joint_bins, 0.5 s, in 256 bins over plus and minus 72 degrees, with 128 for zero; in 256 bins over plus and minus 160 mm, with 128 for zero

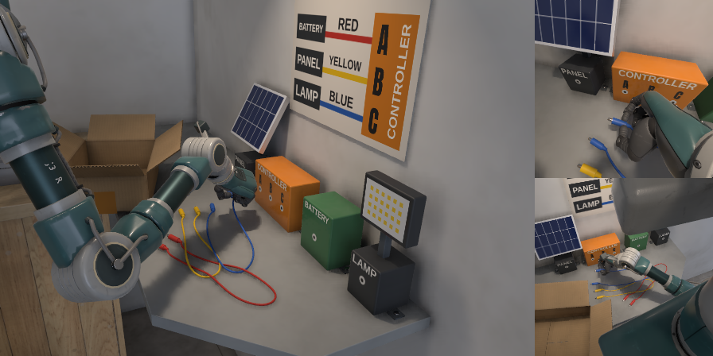R joints 14 23 -32 109 -160 64 -121, 517 -8 954, 3 52 -85, 99 -15 -6, 0, tips 17 35 106, 20 56 108, 6 43 66, -10 40 58, -21 40 53. Torso joints 843. Base. Camera 87 -869 1410, 48 79 -38, 86 -51 3

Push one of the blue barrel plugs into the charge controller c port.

164 157 74 132 122 127 200 0 128 125 130 127 130 130 128 128 126 128 129 127 128 129 126 128 128 128 128
